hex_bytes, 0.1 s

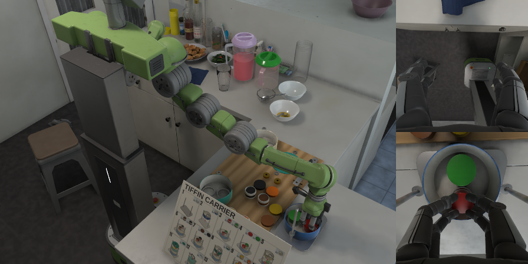R 366 1193 831, 1 100 -1, 64 0 77, 12, tips 19 -14 146, 18 14 146, -18 14 146, -18 -14 146. L -247 1103 1766, 0 100 0, 77 0 -64, 126, tips 18 74 147, 18 -74 147, -18 -74 147, -18 74 147. Base. Camera 1253, -3 66 75, 100 5 0

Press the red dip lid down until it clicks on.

800800800800800800E69800800800800800800800800800800800800800800800800800800000800800800800800800800800800800800800800800800
